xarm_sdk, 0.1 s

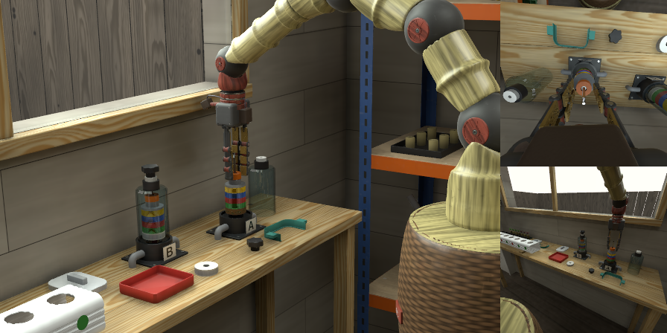R 543 -517 166, 0 -1 -100, 48 87 -1, 42. Base. Camera 465 1496 695, 2 -97 -25, -100 -1 -2
arm.set_servo_cartesian([543.5, -517.0, 166.3, -179.6, 0.5, 151.0])
arm.set_gripper_position(269)
base.move(0.0, 0.0, 0.0)

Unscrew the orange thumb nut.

arm.set_servo_cartesian([543.0, -516.1, 165.4, -179.9, 0.2, 151.1])
arm.set_gripper_position(127)
base.move(0.0, 0.1, 0.0)
